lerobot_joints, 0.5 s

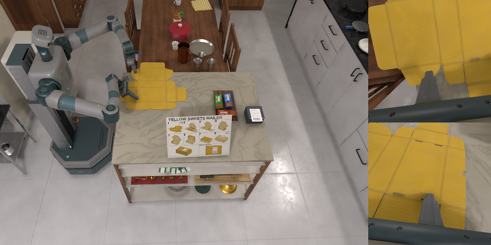R joints 86 21 -99 123 -134 89 -79, 594 -19 17, 58 4 -82, 7 -100 0, 0. L joints 89 46 -87 115 85 -91 69, 573 222 64, 10 0 -100, -1 -100 0, 0. Torso joints 632. Base. Camera 859 -1394 1637, 5 57 -82, 100 -4 3
{"right_j1.pos": 86.2, "right_j2.pos": 21.1, "right_j3.pos": -99.0, "right_j4.pos": 122.6, "right_j5.pos": -133.9, "right_j6.pos": 89.1, "right_j7.pos": -79.1, "right_grip.pos": 0, "left_j1.pos": 89.3, "left_j2.pos": 45.6, "left_j3.pos": -86.5, "left_j4.pos": 114.8, "left_j5.pos": 85.2, "left_j6.pos": -91.0, "left_j7.pos": 68.6, "left_grip.pos": 0, "t1.pos": 632.4, "forward.pos": 0.0, "left.pos": 0.0, "turn_left.pos": 0.0}

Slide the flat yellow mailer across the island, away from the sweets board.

{"right_j1.pos": 89.3, "right_j2.pos": 22.6, "right_j3.pos": -96.8, "right_j4.pos": 117.8, "right_j5.pos": -129.3, "right_j6.pos": 85.9, "right_j7.pos": -85.3, "right_grip.pos": 0, "left_j1.pos": 89.3, "left_j2.pos": 45.5, "left_j3.pos": -86.5, "left_j4.pos": 115.0, "left_j5.pos": 85.2, "left_j6.pos": -91.1, "left_j7.pos": 69.0, "left_grip.pos": 0, "t1.pos": 632.3, "forward.pos": 0.0, "left.pos": 0.0, "turn_left.pos": 0.0}
